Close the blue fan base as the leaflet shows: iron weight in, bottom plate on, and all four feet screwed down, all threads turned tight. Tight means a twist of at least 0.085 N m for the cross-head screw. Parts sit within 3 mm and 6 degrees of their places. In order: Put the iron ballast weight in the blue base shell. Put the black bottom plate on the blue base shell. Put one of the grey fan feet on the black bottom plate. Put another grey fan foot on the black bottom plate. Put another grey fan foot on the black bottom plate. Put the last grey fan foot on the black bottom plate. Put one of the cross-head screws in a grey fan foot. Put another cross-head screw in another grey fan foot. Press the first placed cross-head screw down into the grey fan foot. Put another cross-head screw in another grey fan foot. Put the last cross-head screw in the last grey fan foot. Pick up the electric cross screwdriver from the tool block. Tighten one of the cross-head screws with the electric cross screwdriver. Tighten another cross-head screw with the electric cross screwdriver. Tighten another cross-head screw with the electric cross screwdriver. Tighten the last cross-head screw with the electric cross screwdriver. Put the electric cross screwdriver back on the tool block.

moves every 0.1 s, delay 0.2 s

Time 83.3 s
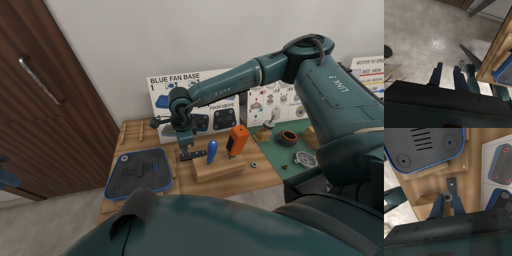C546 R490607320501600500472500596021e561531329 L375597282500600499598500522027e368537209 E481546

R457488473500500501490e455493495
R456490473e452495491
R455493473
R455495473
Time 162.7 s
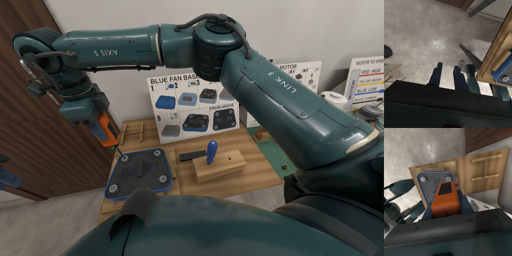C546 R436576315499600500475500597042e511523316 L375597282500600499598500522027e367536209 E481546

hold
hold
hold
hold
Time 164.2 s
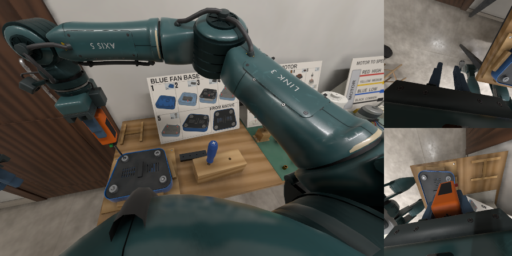C546 R436572314499600500470500596042e511521315 L375597282500600499598500522027e368536209 E481546

R501502451
R501503461499502500500
R501501472
R500500485
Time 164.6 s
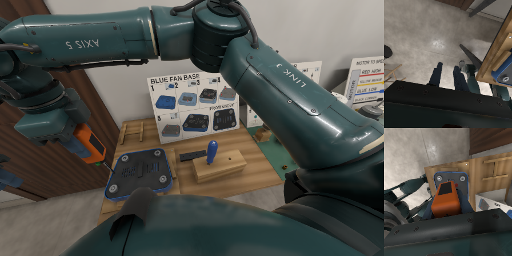C546 R436571294498600501473499596042e510517312 L375597282500600499598500522027e368536209 E481546

hold
hold
hold
hold
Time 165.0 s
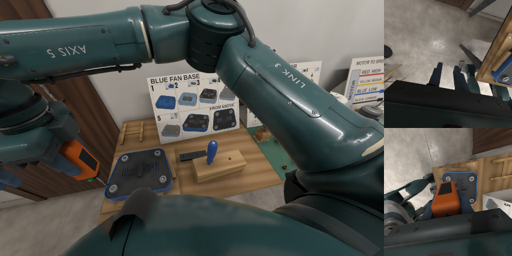C546 R436571287499600500474500597042e508516311 L375597282500600499598500522027e368536209 E481546

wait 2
R501500500
R502503501
R502507501
R501510500
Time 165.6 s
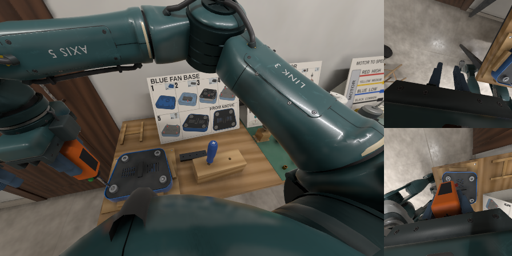C546 R437572287499600500474500597042e508517311 L375597282500600499598500522027e368536209 E481546

R501510500
R500508500
R500508500
R500507500
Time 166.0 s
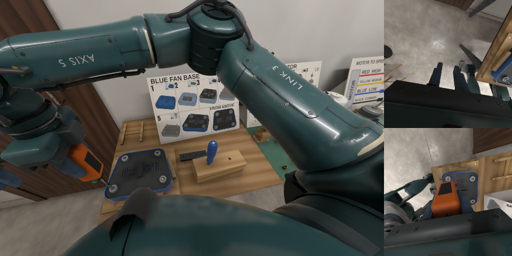C546 R437575287499600500475500597042e508518312 L375597282500600499598500522027e367536209 E481546

R500506500
R500505500
hold
hold
R500504500
hold
hold
R500505500
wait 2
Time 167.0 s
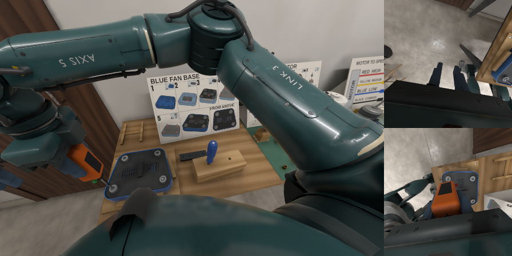C546 R437575287499600500475500597042e508518312 L375597282500600499598500522027e367536209 E481546

hold
hold
hold
hold
R500504500
hold
R500505500
hold
hold
hold
hold
hold
hold
hold
hold
hold
hold
R500504500
hold
R500505500
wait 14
R500504500
hold
R500505500
hold
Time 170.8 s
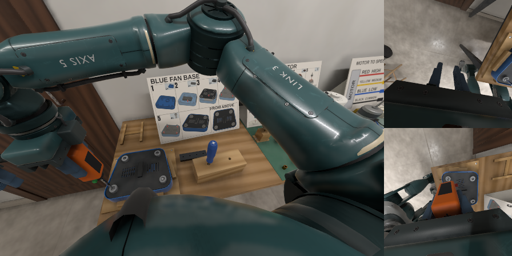C546 R437575287499600500475500597042e508518312 L375597282500600499598500522027e368536209 E481546

hold
hold
hold
R500505500
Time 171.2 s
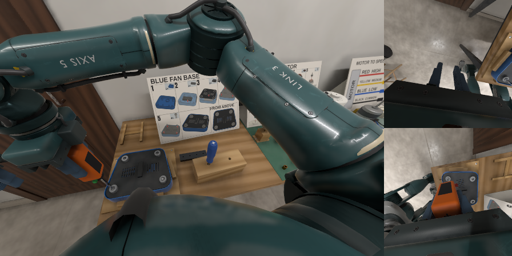C546 R437575287499600500475500597042e508518312 L375597282500600499598500522027e368536209 E481546

hold
hold
hold
R500505500
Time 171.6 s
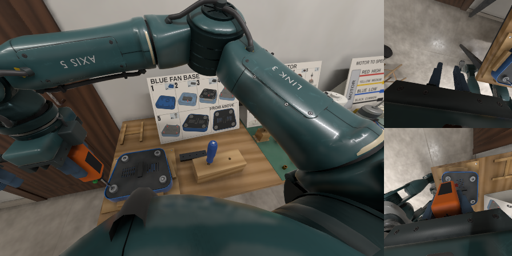C546 R437575287499600500475500597042e508518312 L375597282500600499598500522027e368536209 E481546

hold
hold
hold
R500505500
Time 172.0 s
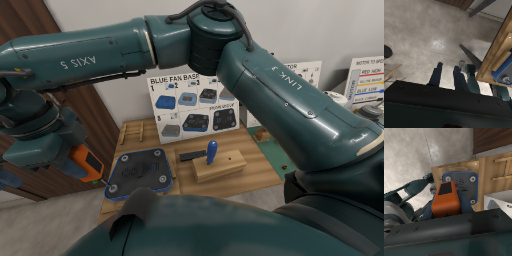C546 R437575287499600500475500597042e508518312 L375597282500600499598500522027e368536209 E481546

hold
hold
hold
R500505500
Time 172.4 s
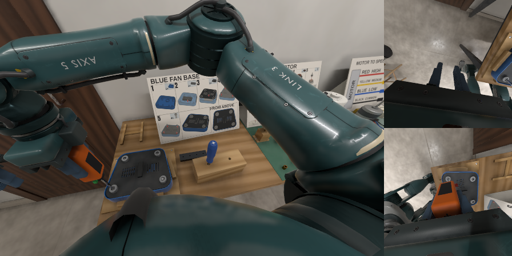C546 R437576287499600500474500597042e508518312 L375597282500600499598500522027e368536209 E481546

hold
hold
hold
R500505500
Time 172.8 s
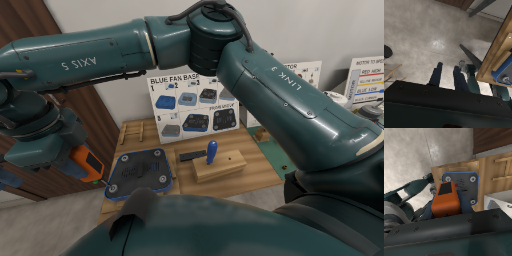C546 R437576287499600500474500597042e508519312 L375597282500600499598500522027e368536209 E481546

hold
hold
hold
R500505500
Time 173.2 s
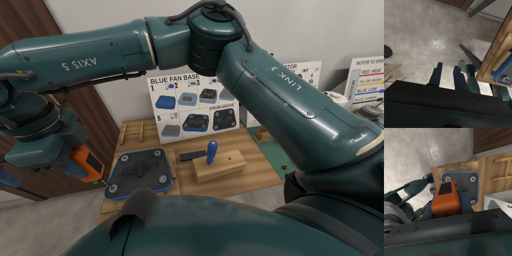C546 R437576287499600500474500597042e508519312 L375597282500600499598500522027e368536209 E481546

hold
hold
hold
hold
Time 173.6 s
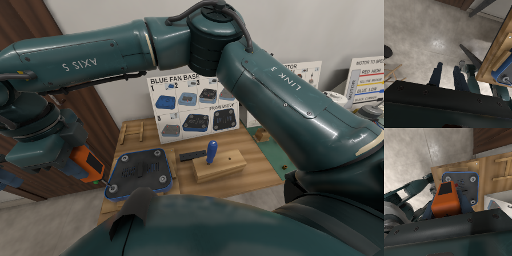C546 R437576287499600500474500597042e508519312 L375597282500600499598500522027e368536209 E481546

hold
hold
hold
hold
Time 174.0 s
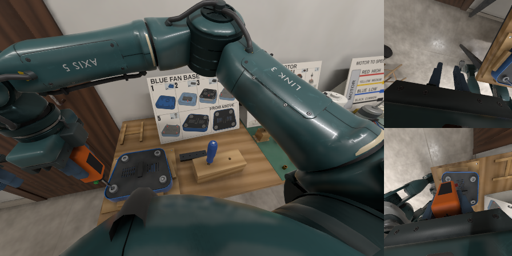C546 R437576287499600500474500597042e508519312 L375597282500600499598500522027e368536209 E481546

hold
hold
hold
hold
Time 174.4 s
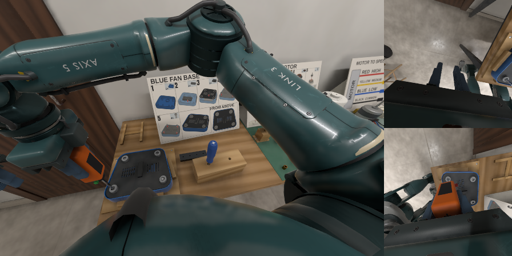C546 R437576287499600500474500597042e508519312 L375597282500600499598500522027e368536209 E481546

R500504500
hold
R500505500
hold
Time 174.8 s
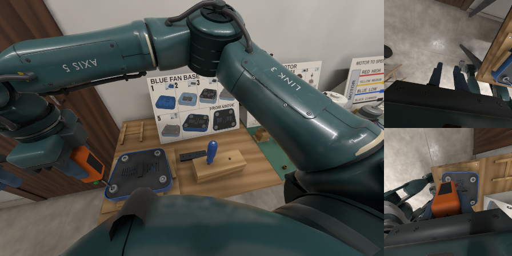C546 R437576287499600500473500596042e508519312 L375597282500600499598500522027e368536209 E481546

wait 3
R500502500
R500501500
R500500500500500500500
R500498500500497500500
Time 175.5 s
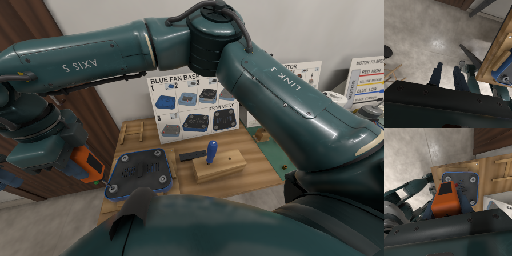C546 R437576287499600500473499596042e508519312 L375597282500600499598500522027e368536209 E481546

R501488501
R505477501
R523481504500501500500
R541492507
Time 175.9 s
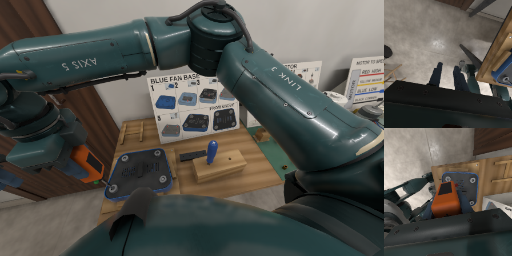C546 R437575287499600500470500595042e509518312 L375597282500600499598500522027e368536209 E481546

R550499509499502500500
R552501508499502499500
R551503508499502499500
R549503508
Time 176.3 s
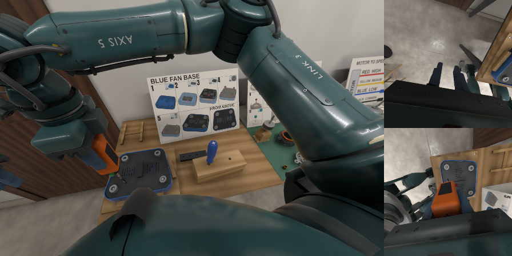C546 R452570290498600500472499596042e522515318 L375597282500600499598500522027e368536209 E481546

R541502506500501499500
R529501504500501499500
R515500502
R505500500
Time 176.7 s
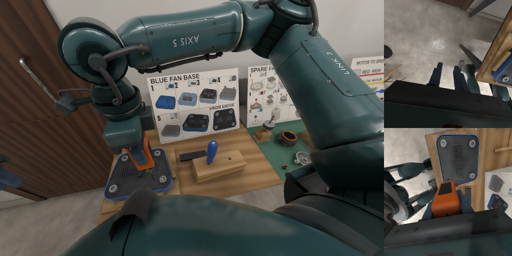C546 R472571293498600500474500597042e541515324 L375597282500600499598500522027e367536208 E481546

hold
hold
hold
hold
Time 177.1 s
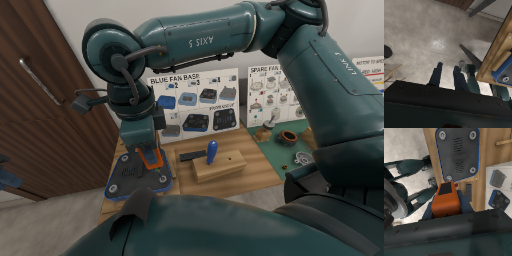C546 R476572294499600500475500597042e545516325 L375597282500600499598500522027e368536209 E481546

hold
R499500502
R499503504
R499506504
R499509503
R500509501
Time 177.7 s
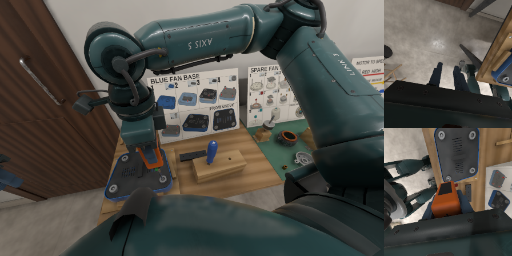C546 R476573295499600500475500597042e545516325 L375597282500600499598500522027e368536209 E481546

R500507500
hold
hold
R500505500
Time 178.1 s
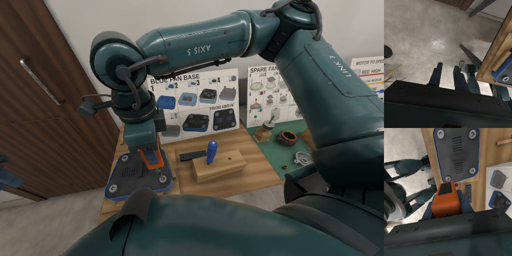C546 R476575295500600500475500597042e544518326 L375597283500600500598500522027e368536209 E481546

R500504500
hold
hold
hold
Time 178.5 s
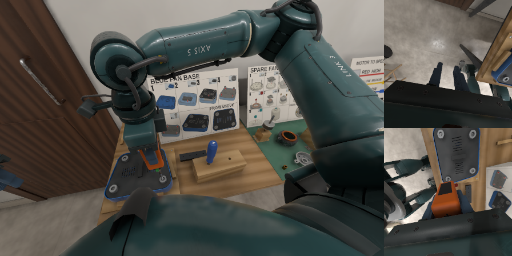C546 R476575295500600500475500597042e545518326 L375597282500600499598500522027e368536209 E481546

R500504500
hold
hold
R500504500
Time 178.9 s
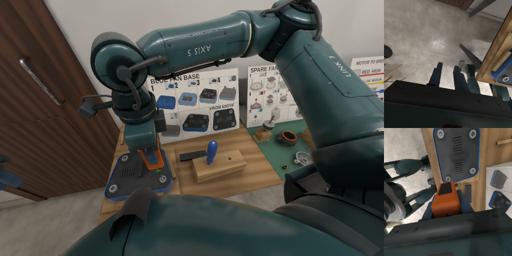C546 R476575295499600500475500597042e545518326 L375597282500600499598500522027e368536209 E481546

hold
R500504500
hold
R500504500
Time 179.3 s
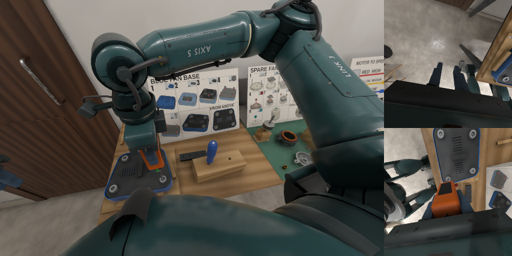C546 R476575295499600500475500597042e545518326 L375597282500600499598500522027e368536209 E481546

hold
R500504500
hold
R499504500
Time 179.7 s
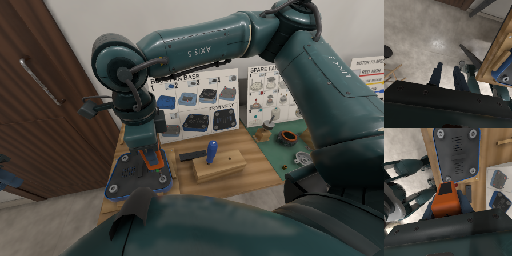C546 R476575295499600500475500597042e545518326 L375597282500600499598500522027e368536209 E481546

hold
R500504500
R500504500
hold
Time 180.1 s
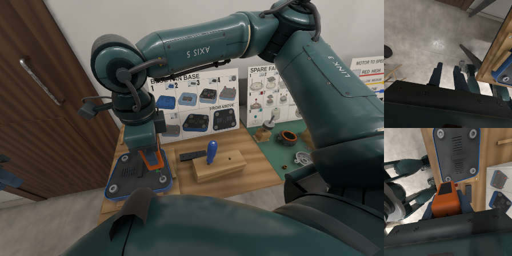C546 R476576295500600500475500597042e544518326 L375597282500600499598500522027e368536209 E481546

R500504500
hold
R500504500
hold
